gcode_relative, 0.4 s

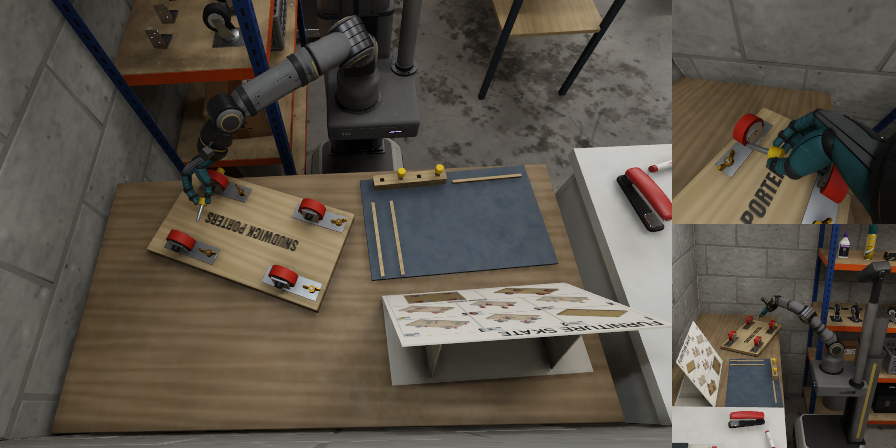R 518 -383 122, 64 5 -77, -21 -95 -24, 14, tips 13 25 104, 20 51 105, 5 52 105. Base. Camera 973 -34 890, -44 -4 -90, 1 100 -5

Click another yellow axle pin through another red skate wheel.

G91 G1 X8.1 Y-14.3 Z-30.9 A-0.5 B-1.8 C-3.4 S0.0
M100 (index) 0.1 1.3 -0.2
